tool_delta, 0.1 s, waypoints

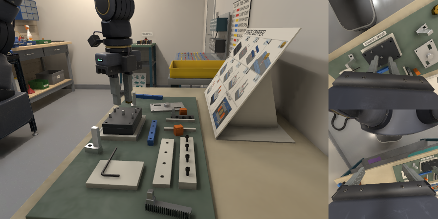R -373 -55 213, 0 100 0, 31 0 95, 110. L -113 171 534, -1 100 0, 62 0 78, 28. Base. Camera 266, 0 36 93, 100 1 0

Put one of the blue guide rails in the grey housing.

R500500500 L439511503500499573500 B500500500
